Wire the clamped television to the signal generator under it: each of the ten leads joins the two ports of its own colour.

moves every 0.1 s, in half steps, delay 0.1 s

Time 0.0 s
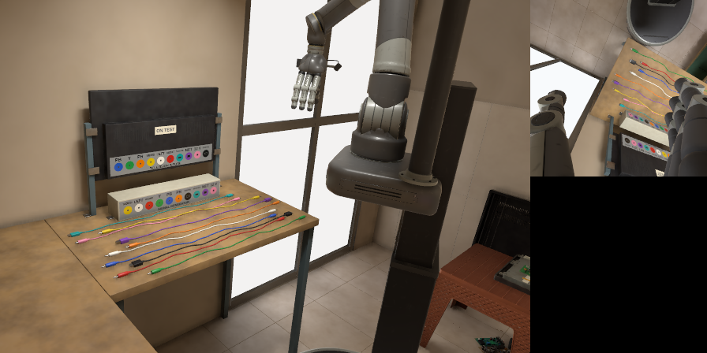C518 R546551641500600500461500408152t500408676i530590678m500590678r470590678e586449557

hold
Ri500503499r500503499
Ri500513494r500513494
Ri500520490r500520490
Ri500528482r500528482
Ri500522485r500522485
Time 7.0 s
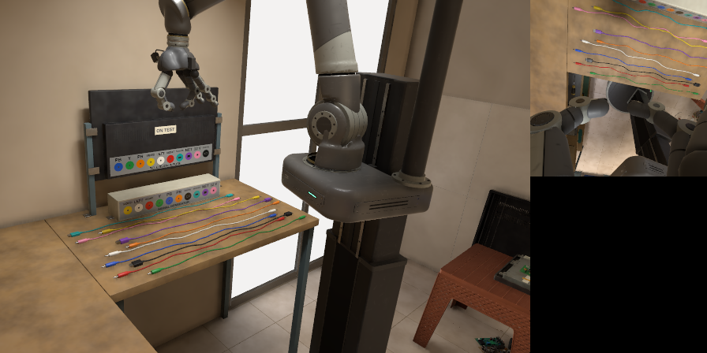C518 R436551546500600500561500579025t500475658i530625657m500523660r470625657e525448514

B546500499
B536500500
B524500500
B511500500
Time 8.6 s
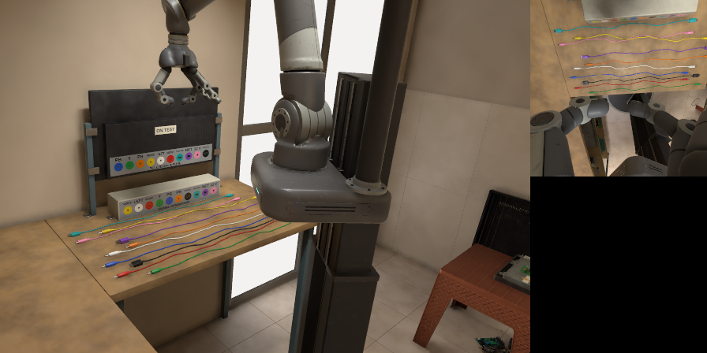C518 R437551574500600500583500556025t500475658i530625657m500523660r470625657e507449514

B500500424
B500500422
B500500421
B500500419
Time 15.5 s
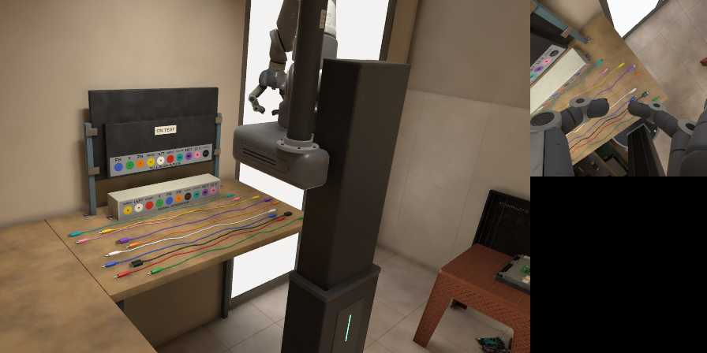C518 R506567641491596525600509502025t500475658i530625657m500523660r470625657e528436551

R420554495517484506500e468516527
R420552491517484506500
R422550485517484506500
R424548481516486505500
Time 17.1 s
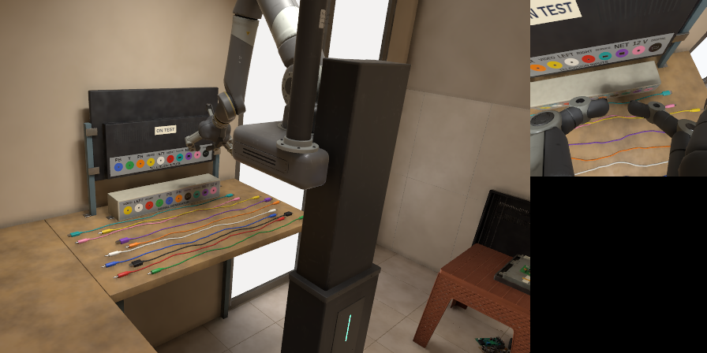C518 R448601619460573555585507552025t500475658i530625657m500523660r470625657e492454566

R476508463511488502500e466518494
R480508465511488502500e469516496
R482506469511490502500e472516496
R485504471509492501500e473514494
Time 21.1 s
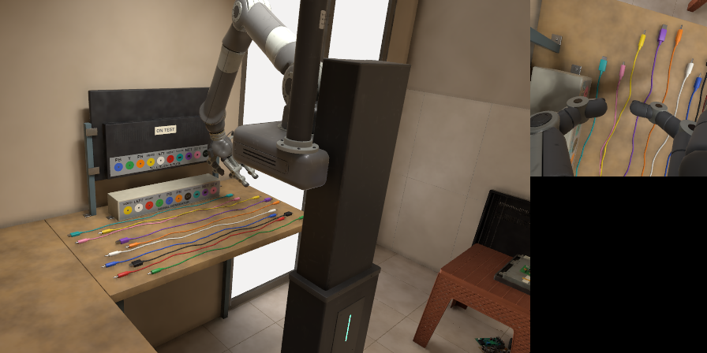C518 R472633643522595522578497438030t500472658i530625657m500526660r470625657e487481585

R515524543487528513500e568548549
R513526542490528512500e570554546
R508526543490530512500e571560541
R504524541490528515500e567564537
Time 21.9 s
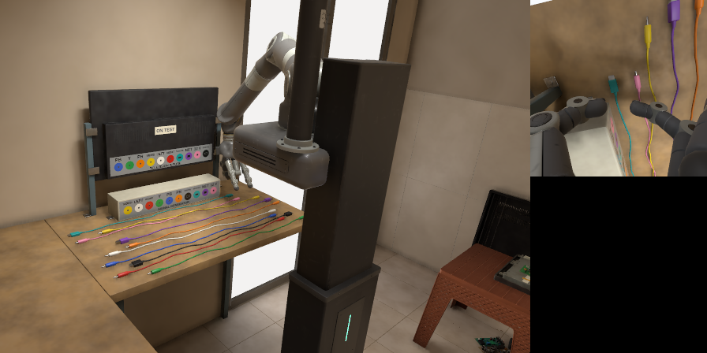C518 R475644660506600498545496411030t500472658i530625657m500526660r470625657e515507603

R498516511498508506500e517526504
R499504502
hold
hold
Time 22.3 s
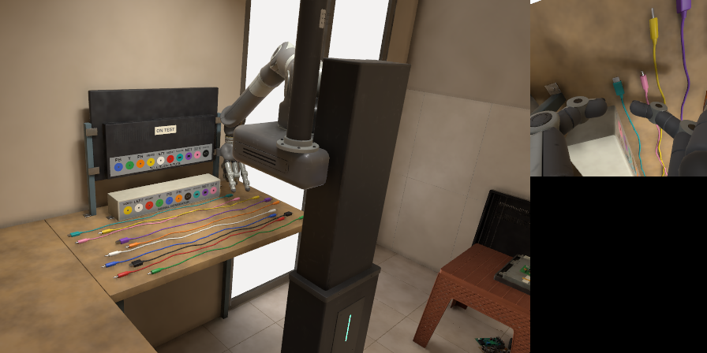C518 R474647661502600496540496408030t500472658i530625657m500526660r470625657e520514604

R501526498500504500500e509524501
R502552494500508500500e518556505
R502558494500506500500
R501546498502504501500
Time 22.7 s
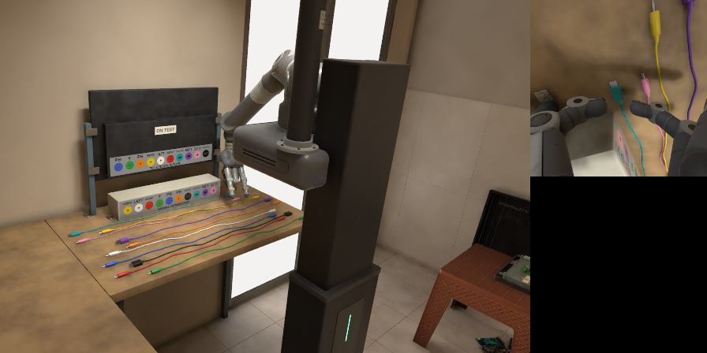C518 R475655660501600496536496407030t500472658i530625657m500526660r470625657e522521605

R499534497e500530500
R501526498500502500500e504526498
R501514498
hold
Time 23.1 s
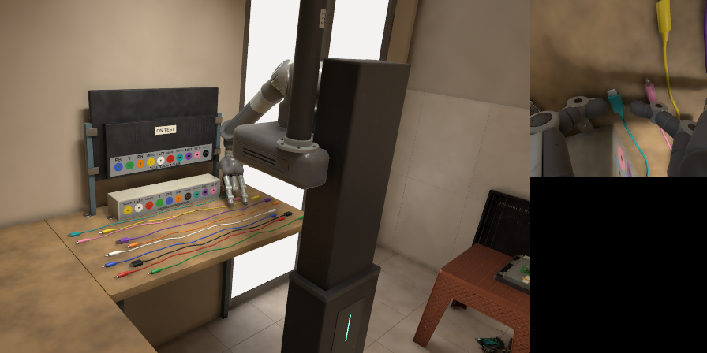C518 R475662660501600496535496406030t500472658i530625657m500526660r470625657e522528604

hold
R500500500
hold
R503502502
R503504502
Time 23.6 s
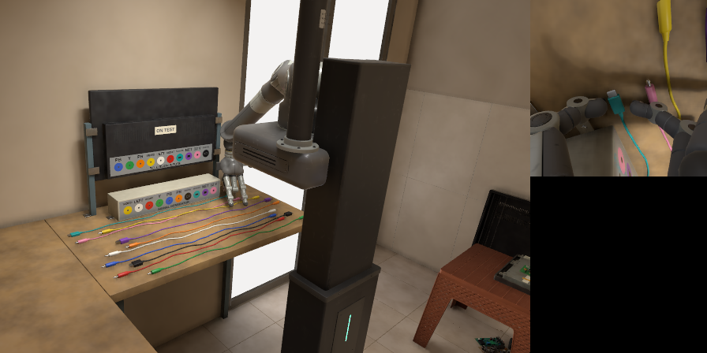C518 R475662660501600496535496406030t500472658i530625657m500526660r470625657e522529604

R503504502
hold
Rt500499501
hold
Rt500505501m500496500
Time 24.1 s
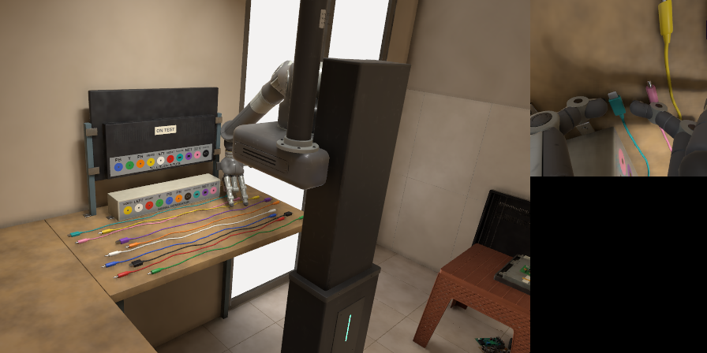C518 R475662661501600496535496406030t500472657i530625657m500526660r470625657e522529604

R501504498m500495500
R499504497
Rt500503500m500495500
Rt500502500m500495500
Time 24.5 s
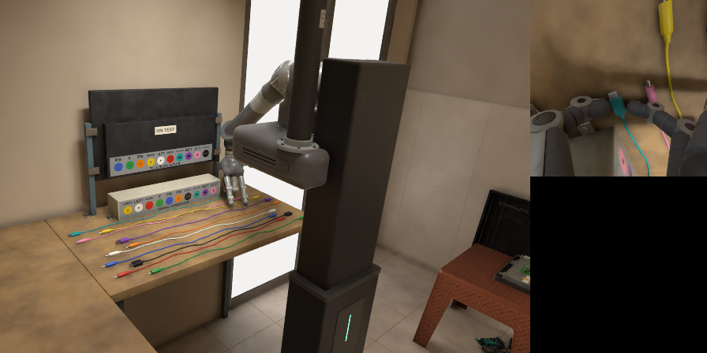C518 R475662661501600497535496406021t500477658i530625657m500521660r470625657e522529604

Rt500502500
Rt500503500m500495500
Rt500504500m500499500
Rt500500499i500499501m500498499r500499501
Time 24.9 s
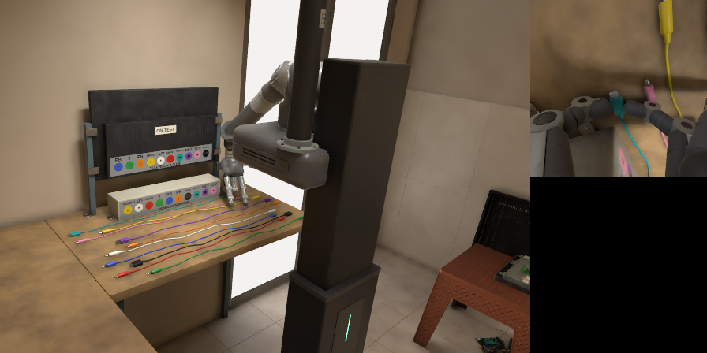C518 R475662661501600497534496406016t500478658i530625657m500517660r470625657e522529604

Rt500501499i500496503m500496498r500496503
Rt500503498i500493506m500492496r500493506
Ri500493506m500493497r500493506
R501500498500498500500t500505498i500492506m500493497r500492506
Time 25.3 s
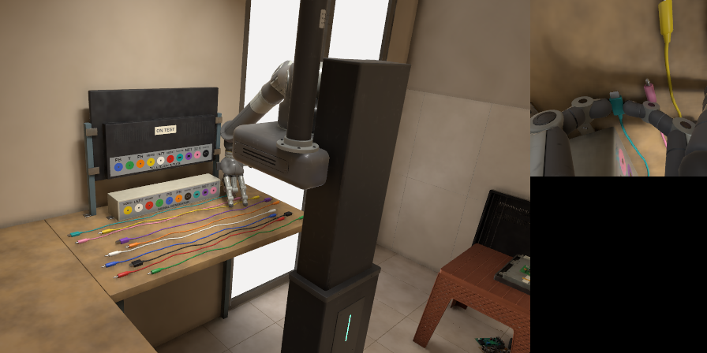C518 R475662661501600496535496406013t500479657i530620661m500515659r470620661e522529604

R509490504500490500500t500505499i500492506m500494498r500492506
R518480512500482500500i500492506r500492506
R526476519500474500500i500492505m500494498r500492505
R529482521500468500500t500505498i500492505m500493497r500492505
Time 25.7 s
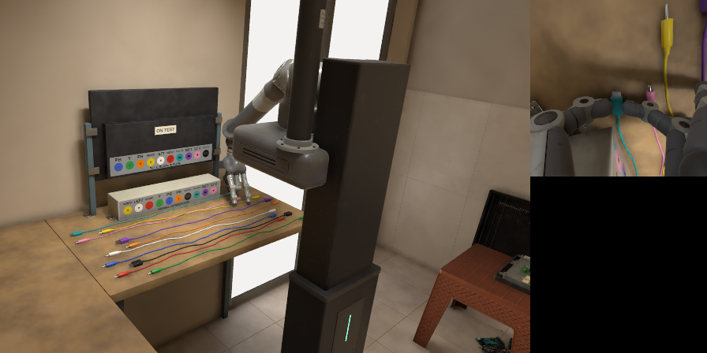C518 R478660662501600497544496410012t500480657i530611668m500515659r470611668e524528605

R532488521500466500500i500492505r500493505
R532492521500466500500t500505498i500492504r500492504
R532496521500466500500r500495503
R533500522500466500500i500496502m500493498r500500499
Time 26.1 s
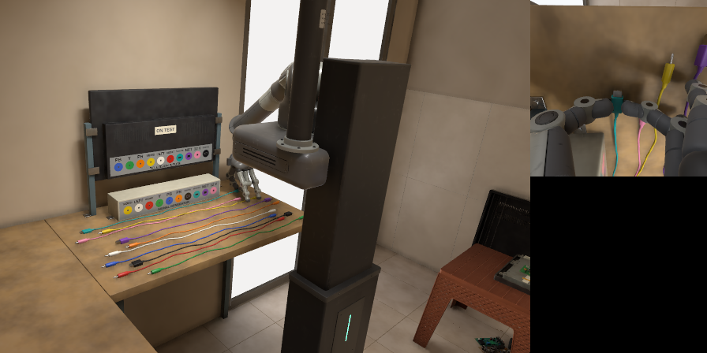C518 R485657667502600497566496425010t500481658i530601674m500514659r470602674e529528605

R532504521500466500500i500495502r500498501
R533506522500466500500
R532508521500466500500
R530514520500466500500
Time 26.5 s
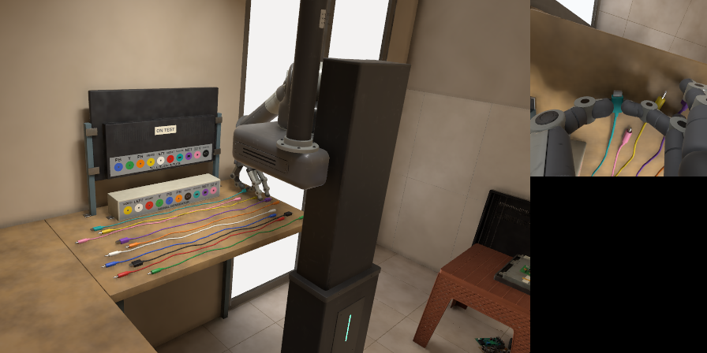C518 R492658672503600498584496446009t500481658i530596676m500514660r470599675e533532604

R524520518502472501500t500506498m500492496r500498500
R520524513502480501500
R512520508502488501500
R505516503i500498501m500491495r500493504
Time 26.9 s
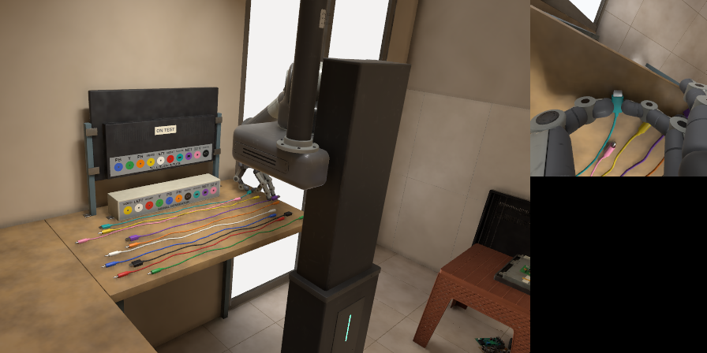C518 R497661675504600497592495462009t500481658i530596676m500514660r470603672e533538604

hold
hold
Rr500493503
hold
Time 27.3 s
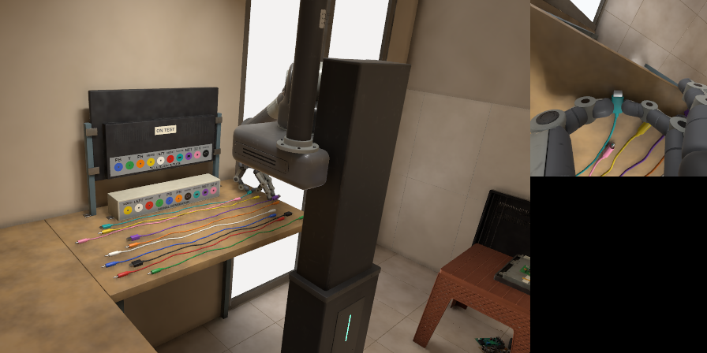C518 R497661675505600497593494463009t500481658i530595676m500514660r470603673e533539603

hold
Rr500492504
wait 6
Rt500505498i500502499m500492496r500495503
R503512502t500501499i500513493m500499498r500504498
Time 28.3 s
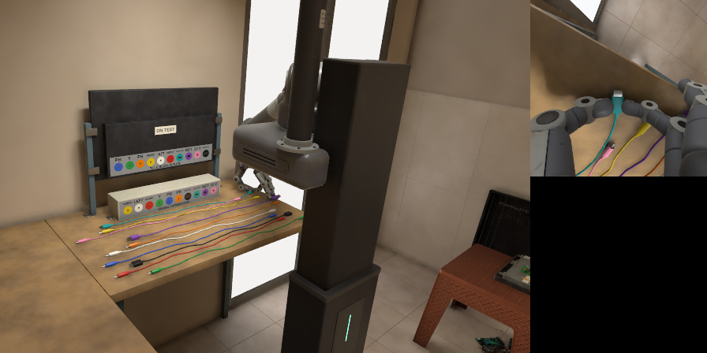C518 R497661675505600497593495463009t500481658i530595676m500514660r470603672e533539603

Rt500495500i500521488m500506499r500512493
Rt500493501i500519488m500509500r500510494
Rt500492501i500516489m500510501r500509494
Rt500495500i500512491m500506501r500509493
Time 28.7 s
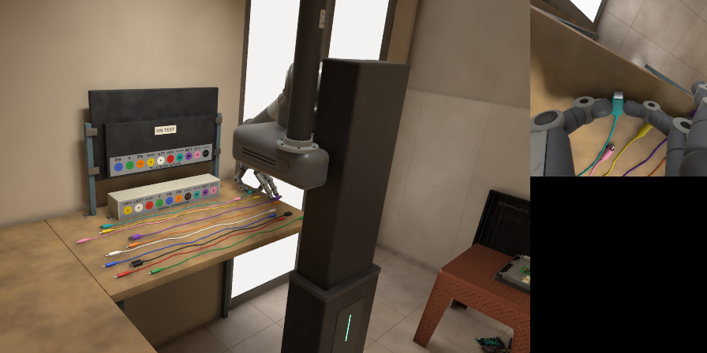C518 R497662675504600497593495463016t500478658i530612667m500518659r470612667e533539603

Rt500496500r500511491
Ri500505496r500515486
Rt500497501r500507493
R499498502r500501499
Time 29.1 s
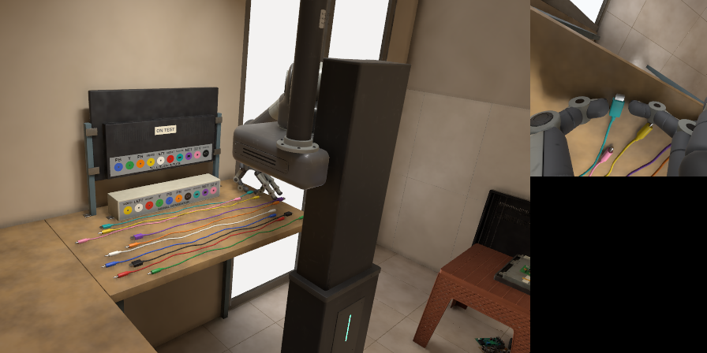C518 R498662675503600498593497463026t500474657i530624657m500524660r470624657e534539603

R499492502
R498482499t500500501
R499470497501500498500t500501500
R498460496505498496500t500502500r500499501
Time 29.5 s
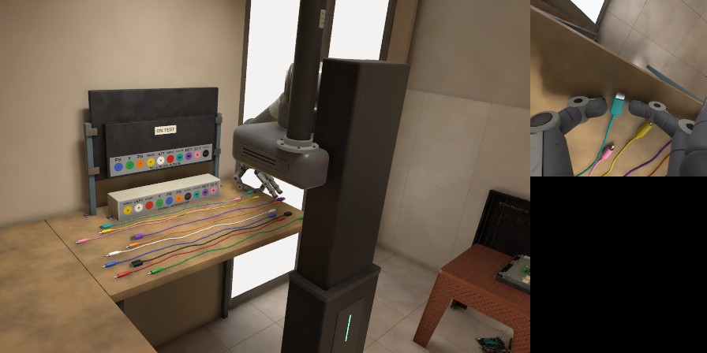C518 R497660675503600499593497463028t500472658i530625657m500524660r470626656e535537604

R495456490512496493500
R494456480520494487500
R493462474527492484500
R493472471530490484500
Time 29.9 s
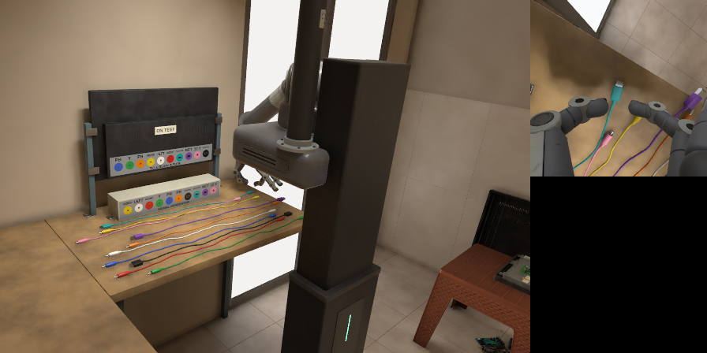C518 R497651673509599508594495465026t500474658i530625657m500524660r470625657e537522605

R497482472530490484500
R499490473530490484500
R499496473530490486500
R495500471530490486500
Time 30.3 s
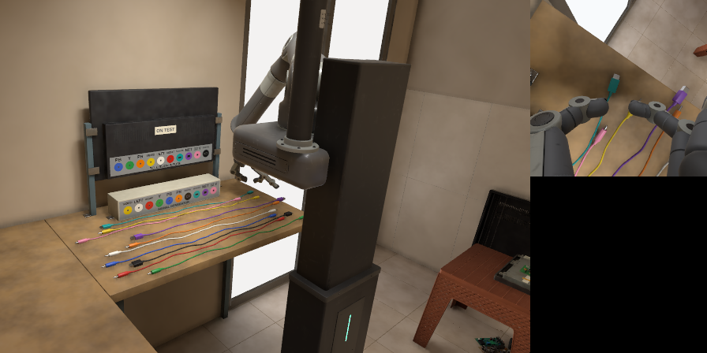C518 R496646668519593532595491471026t500474658i530625657m500524660r470625657e527504603

R491502470531490485500
R487504472531488485500e448512495
R485510479529488488500
R488518492527490491500
